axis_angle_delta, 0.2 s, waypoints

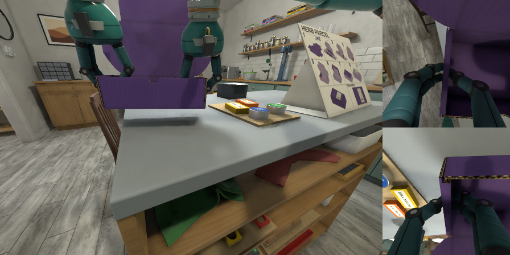R 537 -102 206, 31 -7 -95, 7 100 -5, 4, tips 0 -7 144, 12 15 144, -12 14 145. L 548 110 225, 32 0 -95, -4 -100 -2, 3, tips 0 9 144, 12 -10 146, -12 -11 146. Base. Camera 195 -16 250, 91 -16 -38, -17 -98 0

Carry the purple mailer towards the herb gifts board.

right position: -0.1 0.0 0.0; rotation: -1.00 -0.03 -0.04 0.1; gripper: 0.0; thumb: 0.0 1.8 -1.0; index: 0.0 -1.4 -0.6; middle: 0.0 -1.3 -0.5
left position: -0.1 0.0 0.1; rotation: -0.79 -0.61 -0.06 0.2; gripper: 0.0; thumb: 0.0 -2.7 -1.7; index: 0.0 2.5 -1.4; middle: 0.0 2.4 -1.2
base: 0.4 0.2 -0.9
